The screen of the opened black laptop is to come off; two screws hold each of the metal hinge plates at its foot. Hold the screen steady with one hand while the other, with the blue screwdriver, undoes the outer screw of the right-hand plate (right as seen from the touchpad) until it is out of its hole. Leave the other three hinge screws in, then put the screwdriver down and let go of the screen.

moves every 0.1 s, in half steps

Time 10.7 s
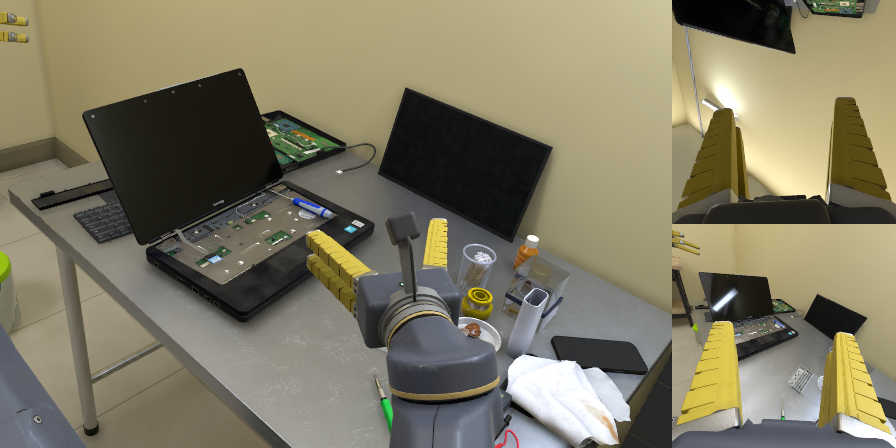C533 R522598397482507598598490518110e511591255 L369592529596507526473531591110e264597443

L500500500500500500460
L509500495504500507460
L524500489510500518460
L546498480514500525500
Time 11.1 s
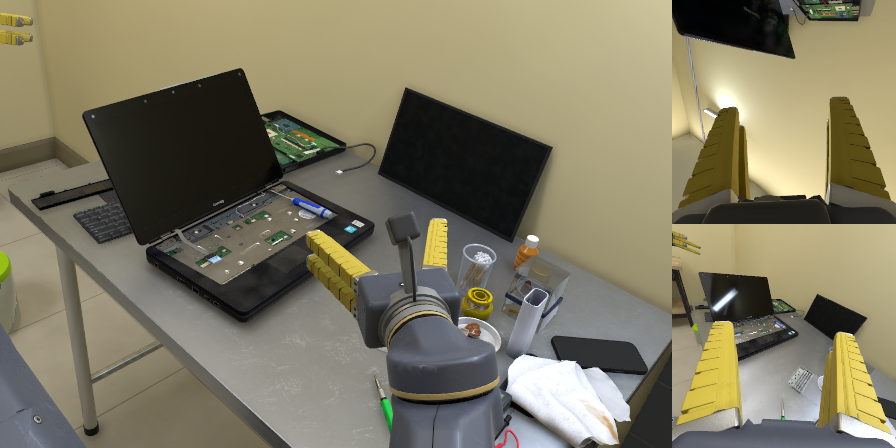C533 R522598397482507598598490518110e511591255 L373592528595514527470525592096e263593445

L567500472515500529460
L571502471512500528460e486394567
L560502476510502520460e499412561
L549502481509502516469e508422556
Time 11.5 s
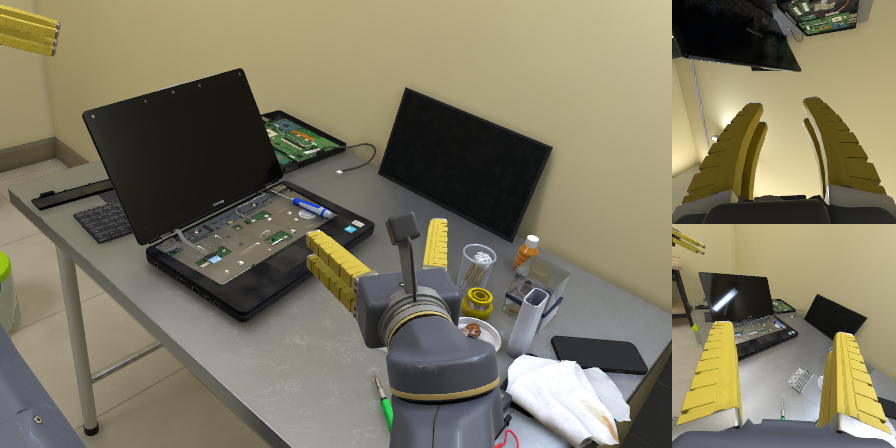C533 R521598397482507598598490518110e511591255 L387592522592528528468511594043e260573457

L547502482507502517500e515426556
L547500482506502515500e522446552
L542502486506502513500
L536504487503502512500
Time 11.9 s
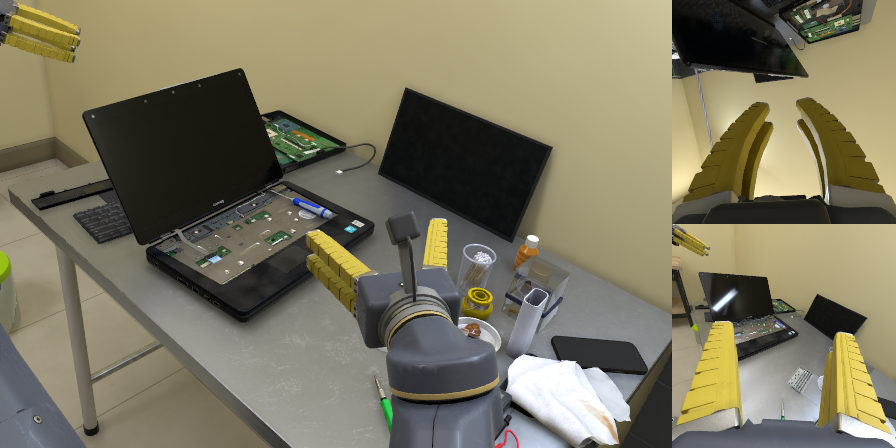C533 R521598397482507598598490518110e511591255 L396592519589536529469502595033e264562468

L533504490503502512500
L533502490505502511500
L533502490505502509500
L533502490505502509500
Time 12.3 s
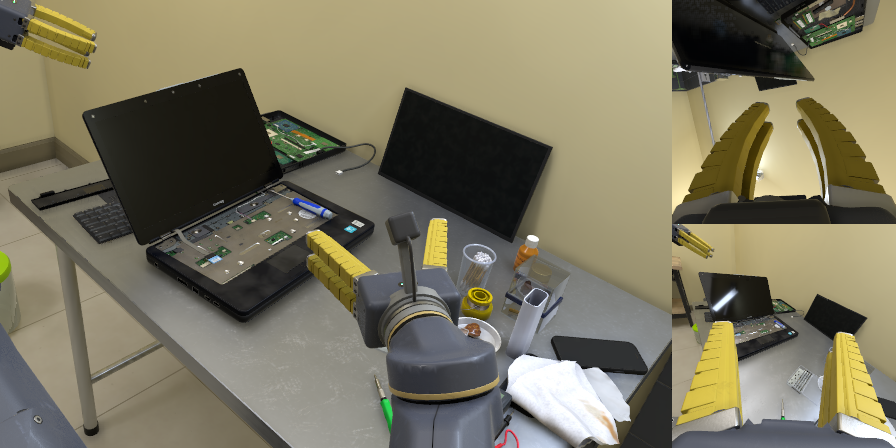C533 R522598397482507598598490518110e511591255 L403593517586542529470497595033e269561474

L535504490505502511500
L538506489506502513500e537550520
L540506488504504513500e543562519
L540506488504504513500e548552521
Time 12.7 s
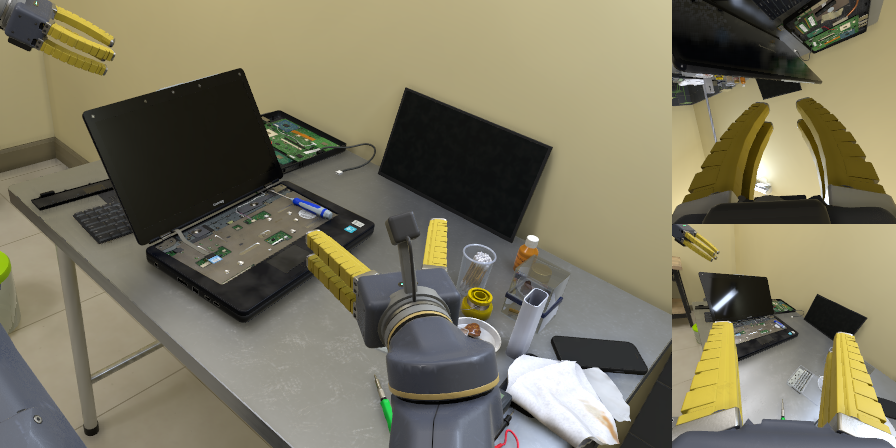C533 R521598397482507598598490518110e511591255 L412594514583549529473491596033e277570478

L540506488506504513500e549540523
L544506487506504513500e555538525
L556510485505504517500e573542535
L568514484508506521500
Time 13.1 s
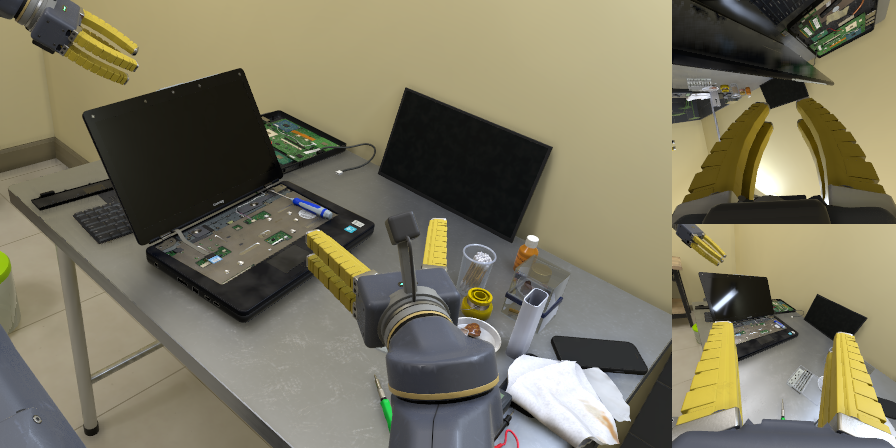C533 R521598397482507598598490518110e511591255 L423596512577556529477483596033e290579485

L576516484509508522500
L587520483508510527500
L595524484509512531500
L604528486510514533500
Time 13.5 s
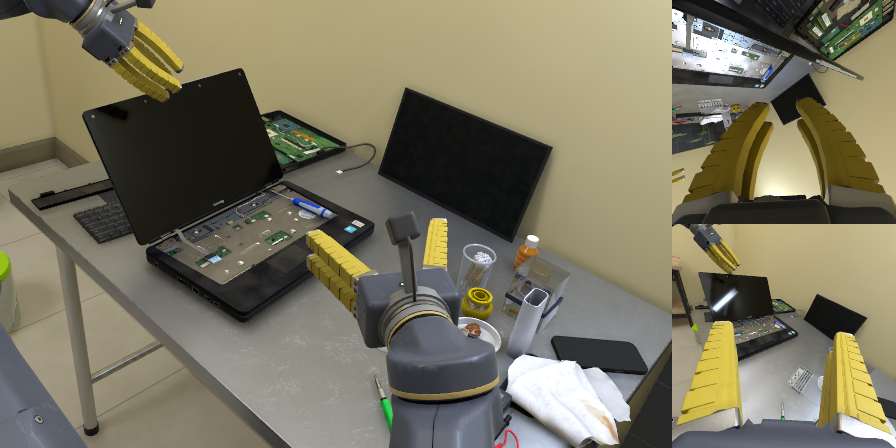C533 R522598397482507598598490518110e511591255 L442601508567569527490473596033e316586494

L607534487510514535500
L605540490511516536500
L606542491509518537500e647464525
L603546496506520536500e642444521
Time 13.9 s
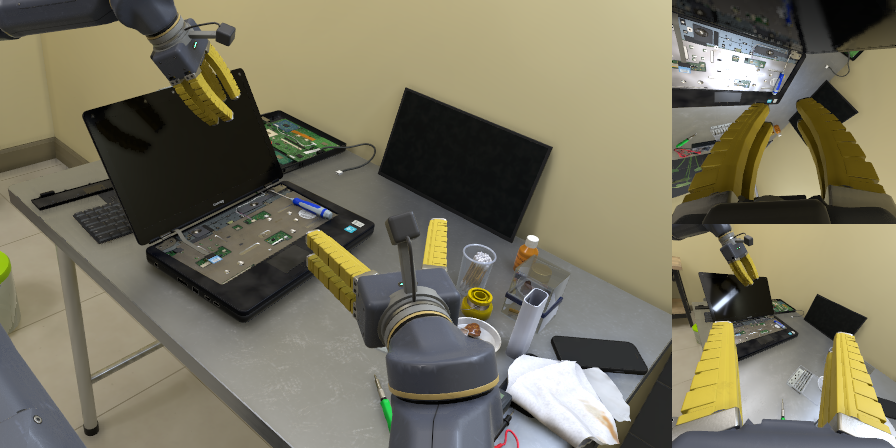C533 R521598397482507598598490518110e511591255 L466610506549583525510466593033e349582501

L601552503504520536500e639434511
L595558509504522536500e637434499
L592562514503522537500e639446484
L585566519500522535500
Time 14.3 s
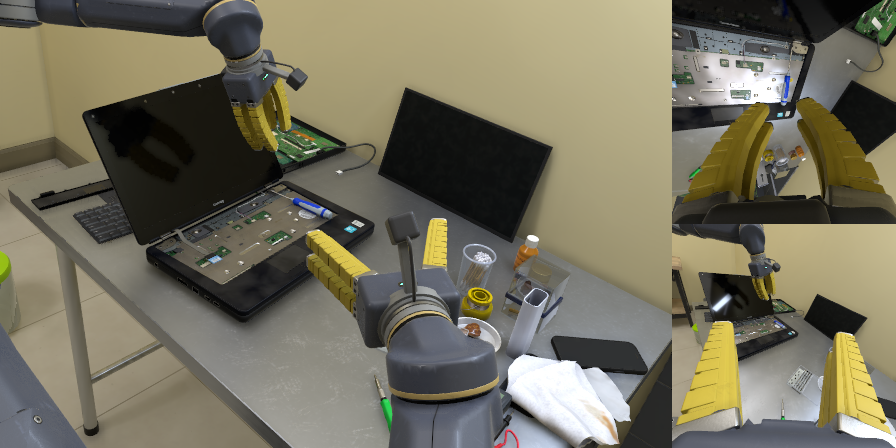C533 R521598397482507598598490518110e511591255 L486623509528594521535470589033e379568501

L575568520499522532500
L556564521500518527500
L541556519498514521500
L527548515498510513500
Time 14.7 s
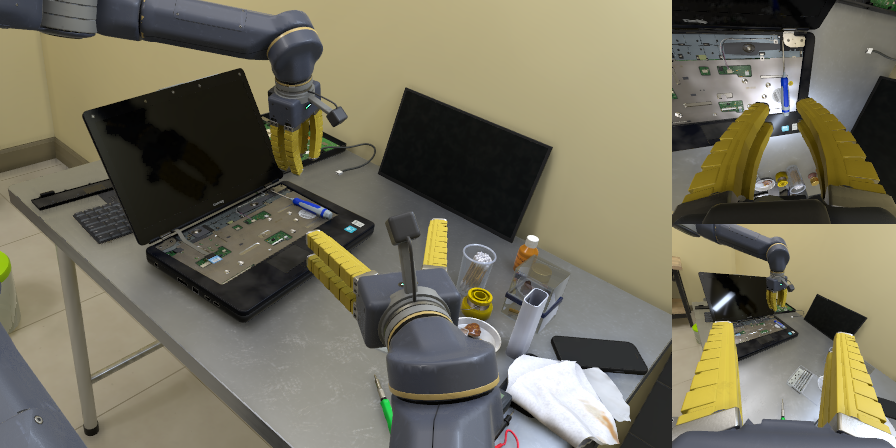C533 R522598397482507598598490518110e511591255 L498635513511598517551480584033e405566491

L515542510500506506500
L506528507
hold
hold
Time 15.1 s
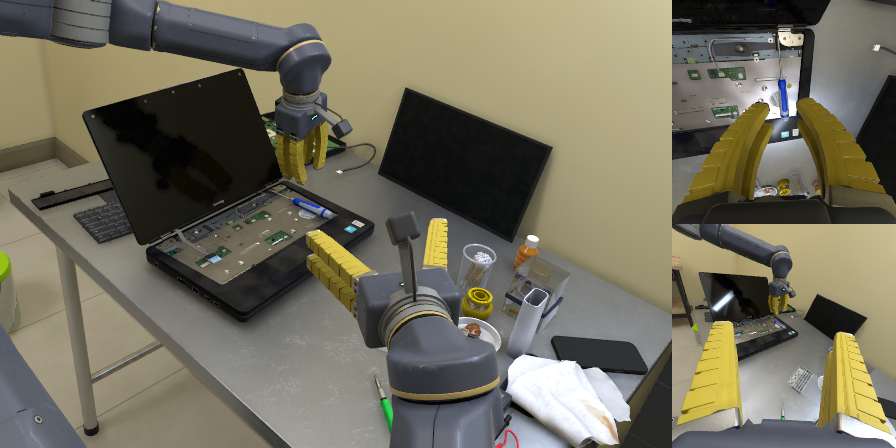C533 R522598397482507598598490518110e511591255 L499640514510598517553481583033e410568486

L498502499500500500500
L500504500500500500495
L501516502500502500500
L501530504500504500500
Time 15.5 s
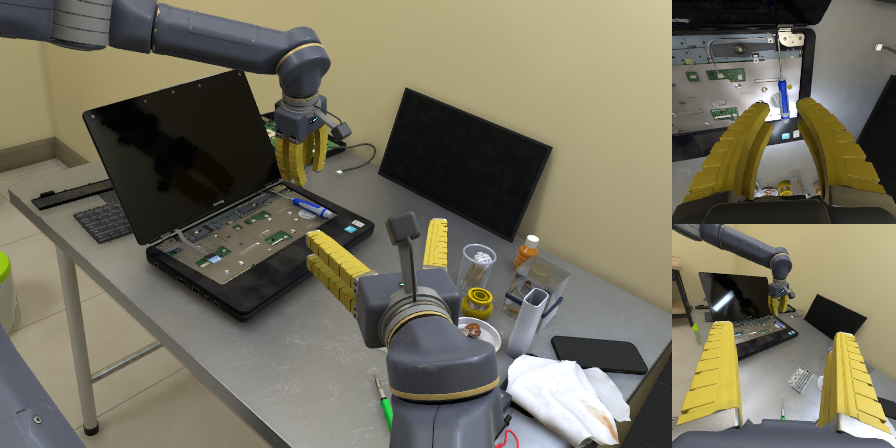C533 R522598397482507598598490518110e511591255 L499642514510598516554481582033e410569486

L502548508500504500500
L503556510500504500500
L502558508
L502550508
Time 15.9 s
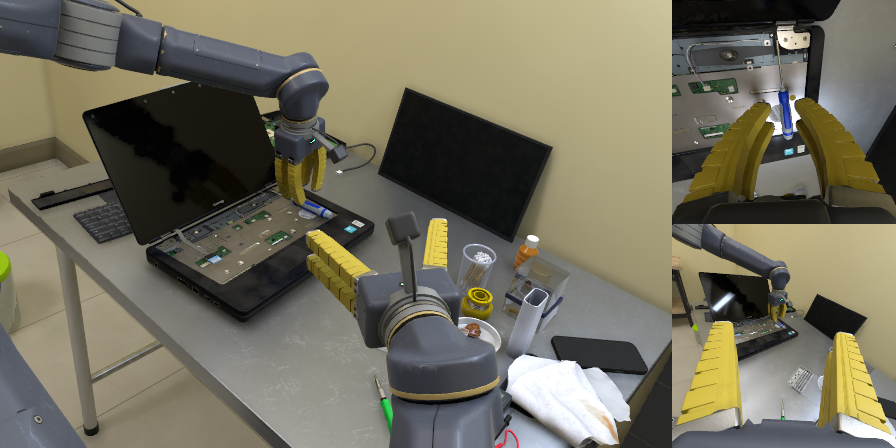C533 R521598397482507598598490518110e511591255 L500654516510598516556481581030e414574481

L504540507
L504534505
L503526503
L501520504
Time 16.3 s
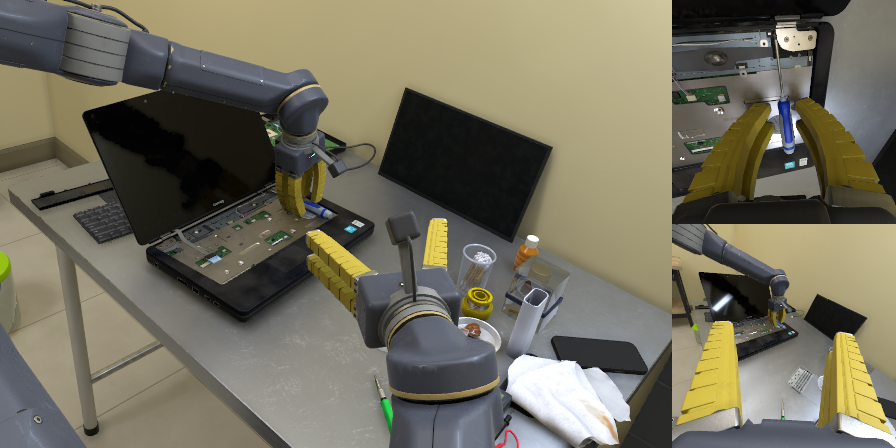C533 R521598397482507598598490518110e511591255 L500660517510598516555481581030e417578476

L501512502
hold
hold
L501508502502500499480
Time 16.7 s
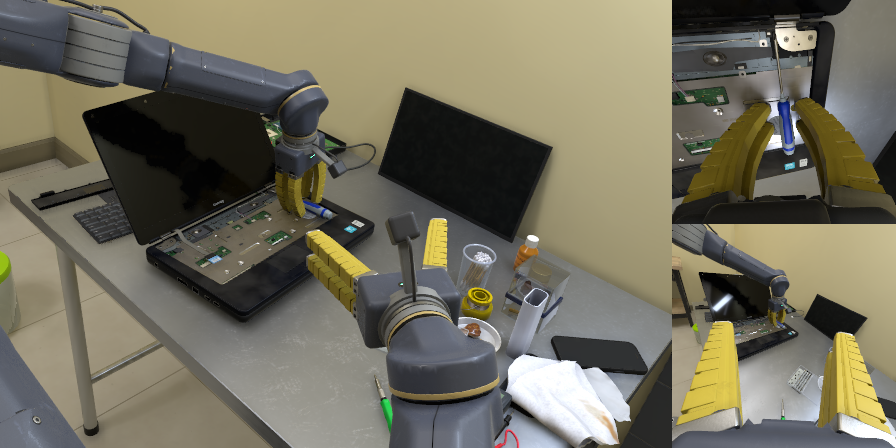C533 R521598397482507598598490518110e511591255 L500660517510598516556481581029e418578476

hold
hold
hold
hold
